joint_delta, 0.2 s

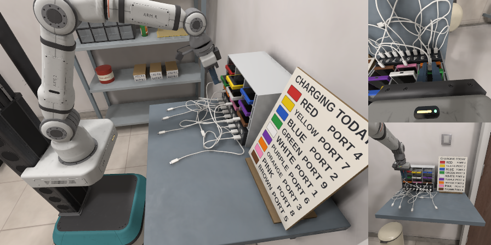R joints -10 19 86 -2 54 5, 663 104 142, 36 4 -93, -11 99 0, 11. Torso joints 321. Camera 559 -555 508, -3 75 -66, 100 0 -5

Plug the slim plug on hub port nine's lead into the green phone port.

R500508489500502500489
